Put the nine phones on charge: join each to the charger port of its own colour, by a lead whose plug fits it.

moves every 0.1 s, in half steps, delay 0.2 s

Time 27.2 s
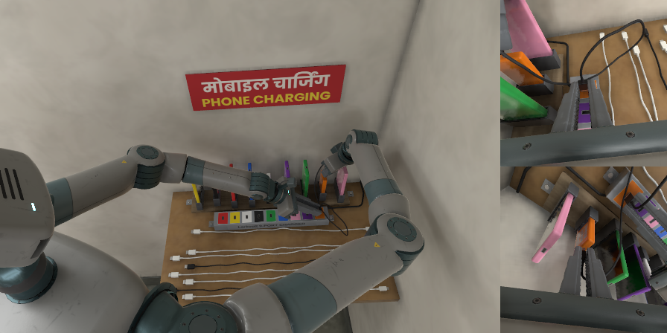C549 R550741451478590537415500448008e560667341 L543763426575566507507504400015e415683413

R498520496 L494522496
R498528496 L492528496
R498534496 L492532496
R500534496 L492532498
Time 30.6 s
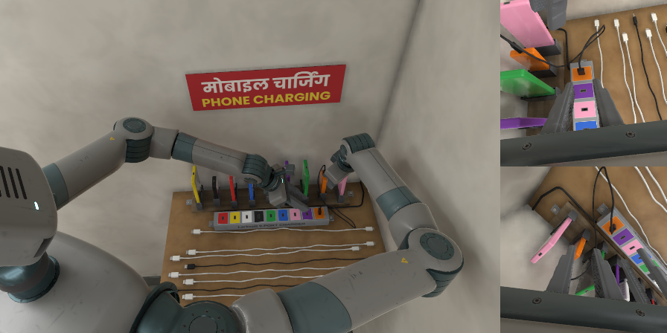C549 R554733431499595533425520438028e572657325 L527748423555583507506504400032e410661425

R512508447486478457500 L379488485496502548500e495442512
R514514453484478457500 L372494486496500548500e496452510
R516520457484478457500 L368500486496500548500e496462508
R518526465482480459500 L364506486496500548500
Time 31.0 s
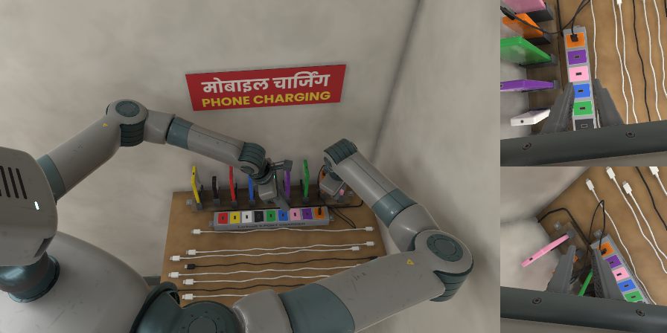C549 R556733421519594527440533427028e572655324 L510744421532595506505504400032e408651427

R519530469480480459500e484504535 L361512486496500548500
R523534477478480459500e480506543 L358518488496500548500
R525538481476480459500 L356524488496500548500
R531544485474482461500 L358530490496500548500
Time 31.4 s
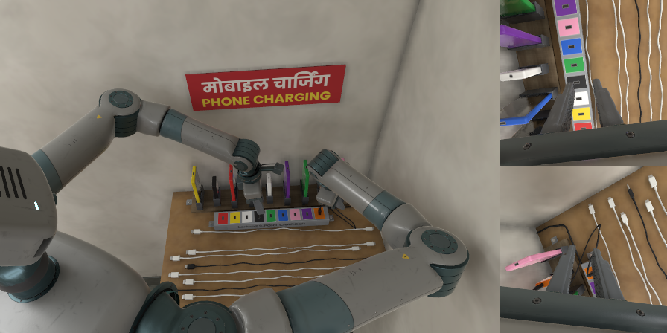C549 R560738416537590521457537417028e570655328 L488746419506600504504504400032e405646429

R535548490474482461500 L362534490496500548500e504510498
R538552492472482461500 L368538490496500548500
R542556494470484463500 L374542490496500548500
R546560498470484463500 L384546491496500548500
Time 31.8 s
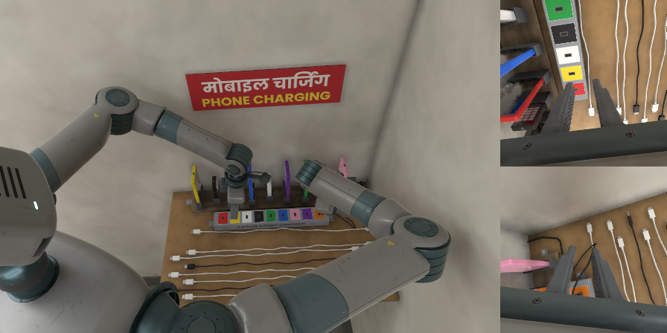C549 R565745414555582514475532409028e566659336 L466751417481598502503503400032e404647430

R552564500468486465500 L394550493496500548500
R556566503468486465500 L408554494498500548500
R560568503468488465500 L424556497498500546500
R556560503471490471500 L444552495498500540500
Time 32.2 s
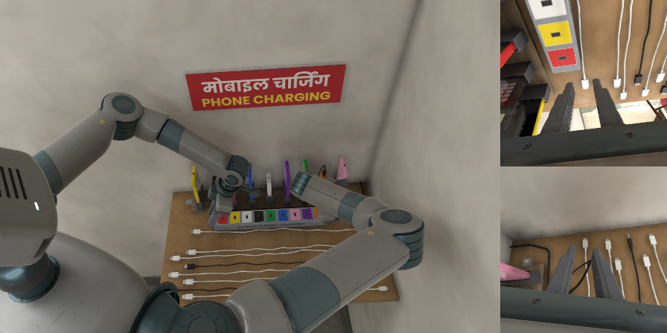C549 R573756413570571506489519402028e558666345 L448758416455590500503501400032e407654427

R548552502475492475500e440548547 L460544496499500532500
R536536502483494483500 L476530497499500522500
R522522501489496487500 L486520497499500514500
R510510500 L492510500
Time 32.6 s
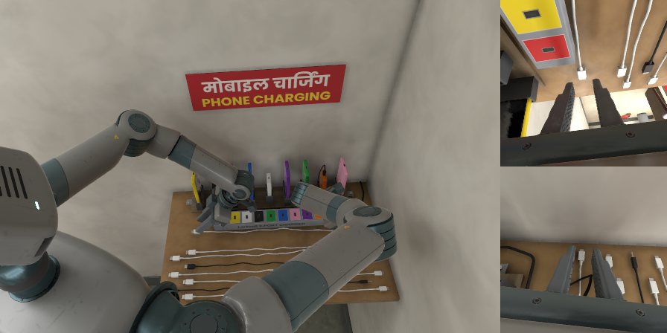C549 R583766414581559499496504400028e549674352 L439767416437577498503500400032e414665422

hold
hold
hold
L498500498500500500500
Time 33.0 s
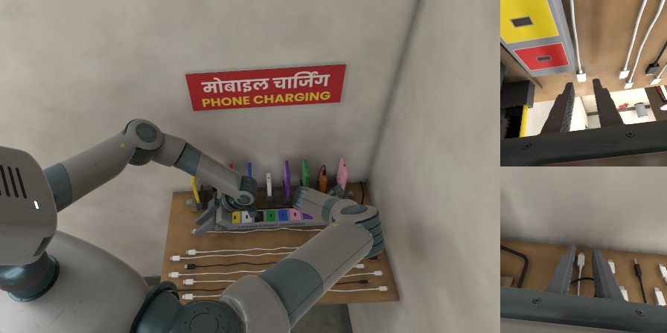C549 R585769414583555498497500400028e547675354 L438769416433574498503500400032e415667420

hold
hold
hold
R502508500500496500491 L494510502500504500491
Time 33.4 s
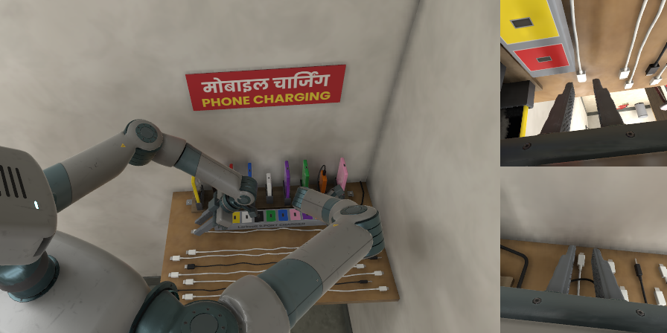C549 R585769414583556498497500400028e547675354 L438769416433574498503500400032e415667420

R506520500 L490522502500508500500
R508526500500496502500 L490528502500510500500
R506524500 L492526502e509516488
R502514500 L494518500
